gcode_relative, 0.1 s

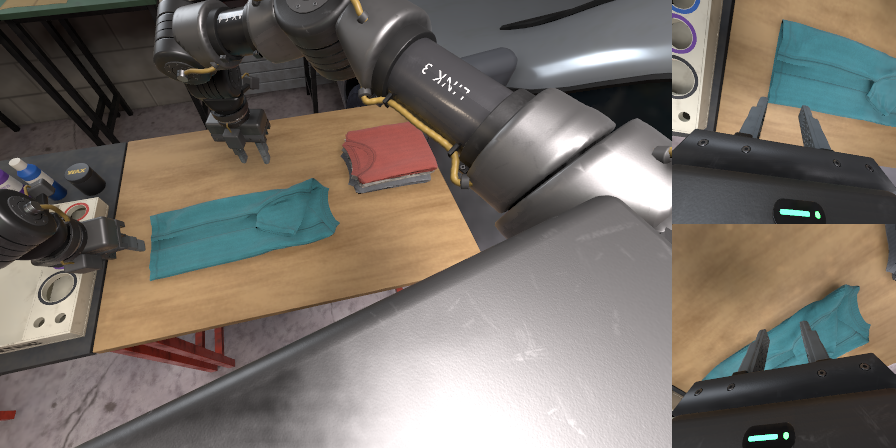R 622 -63 115, 0 -10 -99, -53 -85 9, 44. L 492 225 130, 29 -14 -95, -17 -98 9, 44. Base. Head -25 60. Camera 110 -29 636, 45 -21 -87, -42 -91 0

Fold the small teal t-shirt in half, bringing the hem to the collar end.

T1 G91 G1 X0.0 Y2.4 Z0.2 A0.1 B0.0 C0.3 S44.1
T2 G91 G1 X0.4 Y-2.2 Z0.2 A0.0 B0.0 C-0.2 S44.3
M100 (base) 1.2 0.0 0.4
